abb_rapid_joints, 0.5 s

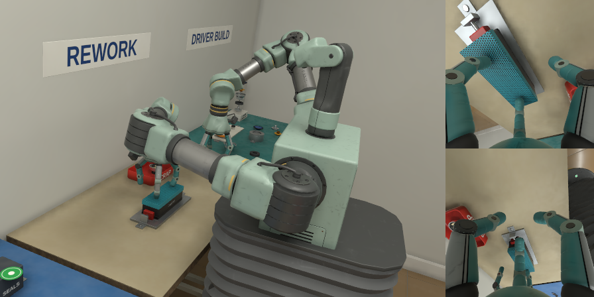R joints -27 131 14 125 -85 65 79, 372 -350 134, 0 -1 -100, -59 81 0, 51, tips 0 -33 147, 29 16 147, -29 17 147. L joints 95 -11 -99 69 -112 99 44, 477 -148 72, -1 -1 -100, 100 -7 -1, 98, tips 0 57 146, 50 -28 145, -49 -29 146. Torso joints 292. Base. Camera -19 985 689, 24 -90 -35, -94 -31 14
T_ROB_R: MoveAbsJ [-27.3,131.3,13.6,125.1,-85.5,64.6,79.4], vmax, fine, tool0;
T_ROB_R: g_MoveTo 50.8;
T_ROB_R: Set_thumb [0.0,-33.4,146.7];
T_ROB_R: Set_index [28.9,16.5,146.7];
T_ROB_R: Set_middle [-29.2,16.5,146.8];
T_ROB_L: MoveAbsJ [94.7,-10.7,-98.6,68.9,-112.5,99.3,44.0], vmax, fine, tool0;
T_ROB_L: g_MoveTo 98.3;
T_ROB_L: Set_thumb [0.0,57.4,146.3];
T_ROB_L: Set_index [49.7,-28.4,145.3];
T_ROB_L: Set_middle [-48.9,-28.9,145.7];
Set_torso [291.6];
Set_base [0.0,0.0,0.0];

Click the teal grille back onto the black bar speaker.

T_ROB_R: MoveAbsJ [-27.8,131.4,13.8,124.4,-85.2,64.7,78.8], vmax, fine, tool0;
T_ROB_R: g_MoveTo 51.0;
T_ROB_R: Set_index [28.1,15.9,146.5];
T_ROB_R: Set_middle [-28.7,16.1,146.8];
T_ROB_L: MoveAbsJ [92.7,-11.0,-99.5,68.2,-113.4,97.6,44.6], vmax, fine, tool0;
T_ROB_L: g_MoveTo 98.4;
T_ROB_L: Set_index [49.1,-29.1,148.1];
T_ROB_L: Set_middle [-49.8,-28.6,147.5];
Set_base [-0.1,-0.1,0.0];
